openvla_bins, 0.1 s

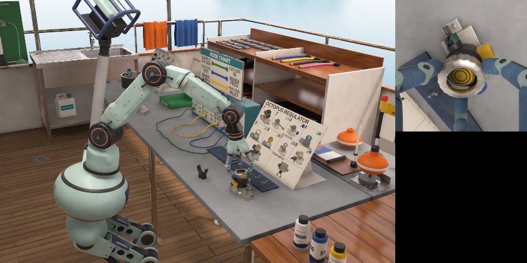R 180 165 1658, 16 93 33, -83 -5 56, 53, tips 0 -34 146, 31 18 146, -30 17 146. Base. Camera 883, 0 -92 -38

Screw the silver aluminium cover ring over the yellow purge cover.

128 129 128 128 128 128 69 128 128 128 128 128 128 128 128 128 128 128 128
